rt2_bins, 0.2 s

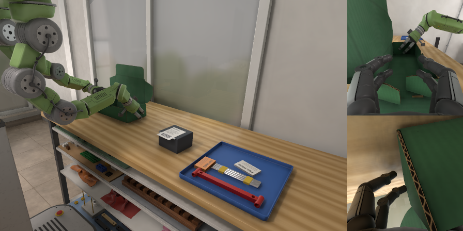R 583 -139 36, 67 15 -72, 0 98 21, 37, tips 18 -25 145, 18 28 145, -18 26 145, -18 -3 144. L 565 138 99, 0 -100 -9, -100 0 -1, 55, tips 19 36 147, 18 -36 147, -18 -36 146, -18 34 146. Base. Camera -262 -1056 508, 74 57 -36, 62 -78 3

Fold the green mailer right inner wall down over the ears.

0 128 128 126 128 128 128 177 128 128 128 128 129 128 128 128 128 128 128 128 128 128 128 128 128 128 141 128 128 128 128 128 128 128 128 128 128 129 129 128 128 128
